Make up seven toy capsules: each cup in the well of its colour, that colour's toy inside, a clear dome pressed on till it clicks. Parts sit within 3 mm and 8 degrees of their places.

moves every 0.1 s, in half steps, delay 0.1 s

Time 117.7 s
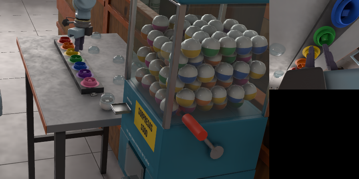C526 R457662679498600495465494406032e408558648

R531502595510476498500
R531502595504476499500
R531502595502476500500
R527504586500482500500
R523508569500488500500
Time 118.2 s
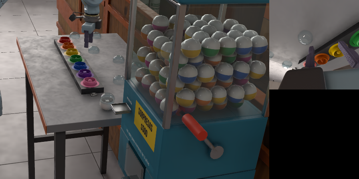C526 R465662702500600500486500401060e413570655

R514508546
R510506525502498500500
R504502507
hold
hold
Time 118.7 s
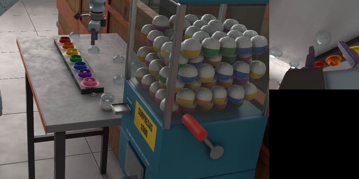C526 R468664713500600500491500400060e416580660

hold
R500514500
R500528498
R500534498
R500530500
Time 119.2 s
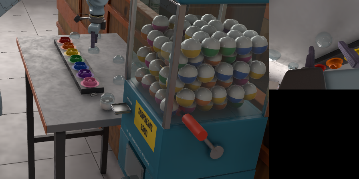C526 R468668713500600500491500400060e417582661

R498528500
R500526500
R499516496
R500510492
R499504494
